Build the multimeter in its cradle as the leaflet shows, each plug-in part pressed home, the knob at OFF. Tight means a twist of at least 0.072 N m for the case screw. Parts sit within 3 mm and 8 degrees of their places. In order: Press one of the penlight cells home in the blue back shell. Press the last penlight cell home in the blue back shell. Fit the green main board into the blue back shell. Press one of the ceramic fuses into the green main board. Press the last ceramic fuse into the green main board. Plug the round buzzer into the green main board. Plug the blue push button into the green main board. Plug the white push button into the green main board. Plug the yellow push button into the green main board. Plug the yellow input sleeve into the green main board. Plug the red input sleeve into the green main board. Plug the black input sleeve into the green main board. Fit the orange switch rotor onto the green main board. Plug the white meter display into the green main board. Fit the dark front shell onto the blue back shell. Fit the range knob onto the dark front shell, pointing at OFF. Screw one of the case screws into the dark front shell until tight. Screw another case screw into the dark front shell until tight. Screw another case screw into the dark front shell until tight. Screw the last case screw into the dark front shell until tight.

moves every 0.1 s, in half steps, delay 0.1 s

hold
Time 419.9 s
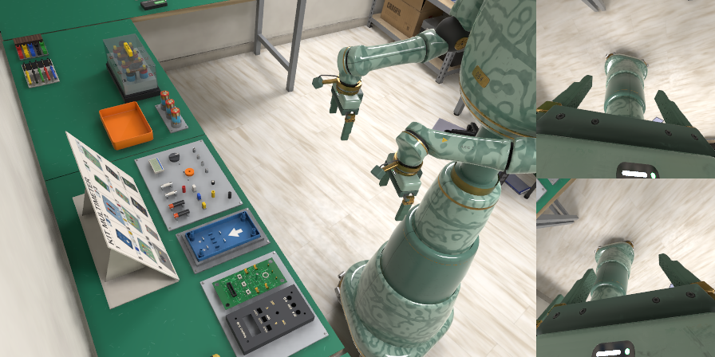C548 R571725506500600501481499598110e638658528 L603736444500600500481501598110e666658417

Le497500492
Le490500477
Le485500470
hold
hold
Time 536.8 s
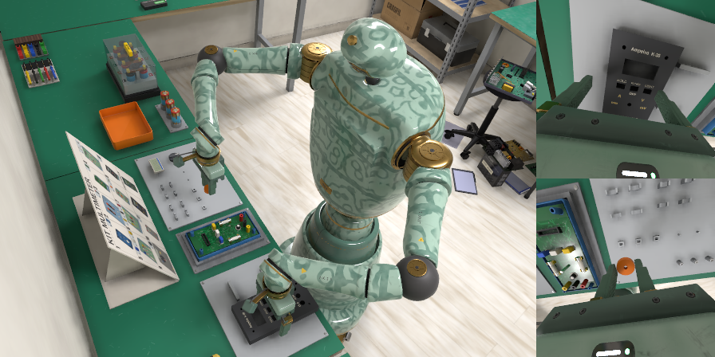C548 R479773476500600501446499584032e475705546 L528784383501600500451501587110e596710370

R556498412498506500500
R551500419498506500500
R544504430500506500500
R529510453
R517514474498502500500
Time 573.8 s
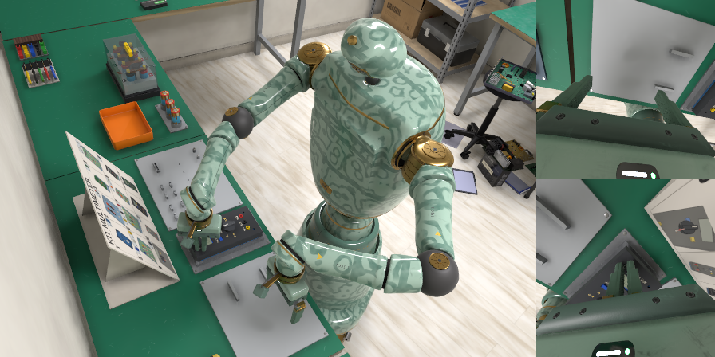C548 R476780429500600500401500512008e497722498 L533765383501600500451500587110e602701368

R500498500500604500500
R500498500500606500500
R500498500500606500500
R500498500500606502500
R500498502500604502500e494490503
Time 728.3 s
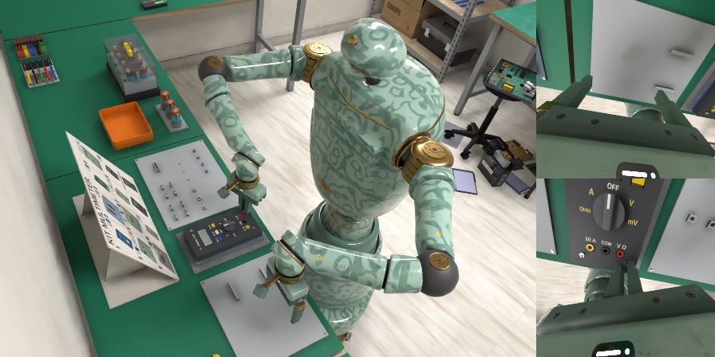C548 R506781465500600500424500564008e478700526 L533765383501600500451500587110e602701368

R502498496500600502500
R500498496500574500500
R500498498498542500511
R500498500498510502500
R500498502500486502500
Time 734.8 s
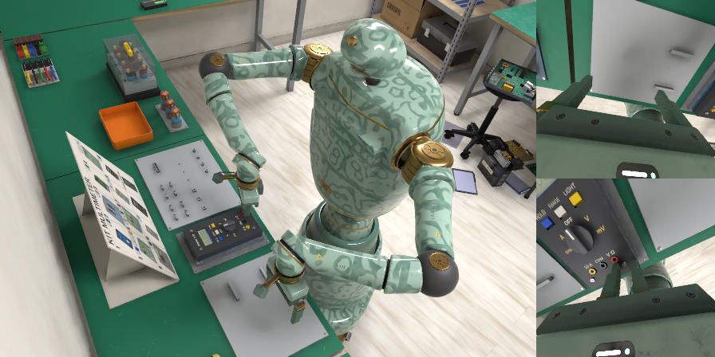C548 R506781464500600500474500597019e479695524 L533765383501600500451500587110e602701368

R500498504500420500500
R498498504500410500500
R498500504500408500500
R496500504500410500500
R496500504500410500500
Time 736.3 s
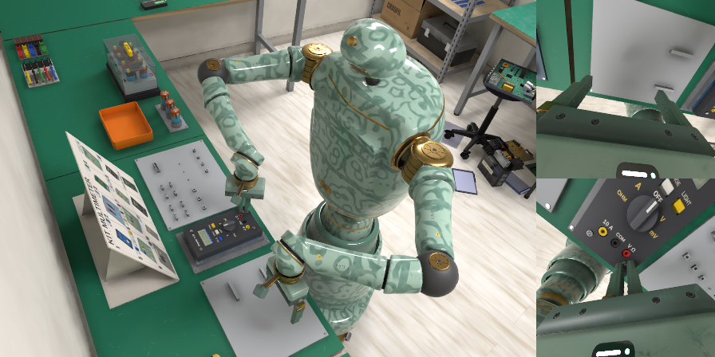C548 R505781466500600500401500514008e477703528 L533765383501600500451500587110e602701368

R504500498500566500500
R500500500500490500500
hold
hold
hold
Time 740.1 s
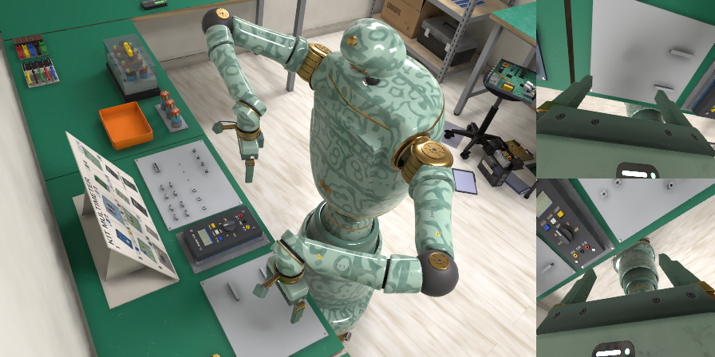C548 R504754487500600499482501598110e479676551 L533765383501600500451500587110e602701368

hold
hold
hold
hold
hold
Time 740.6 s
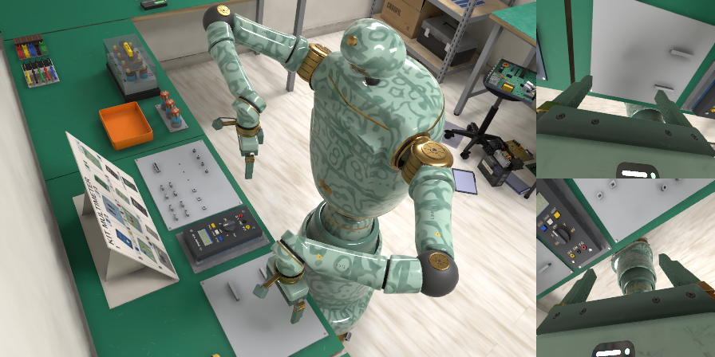C548 R504753488500600500482500598110e479675552 L533765383501600500451500587110e602701368

hold
hold
hold
hold
hold
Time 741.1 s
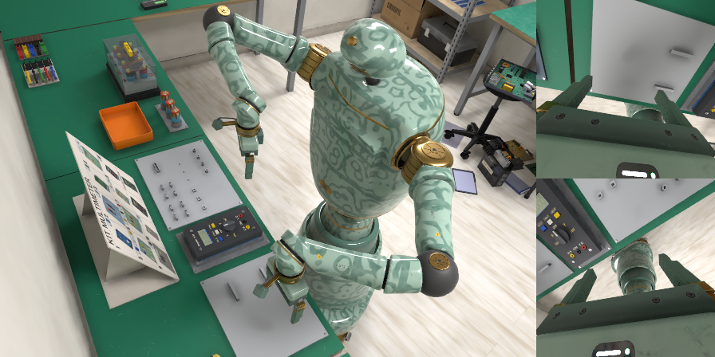C548 R504753488500600500482500598110e479675552 L533765383501600500451500587110e602701368

done
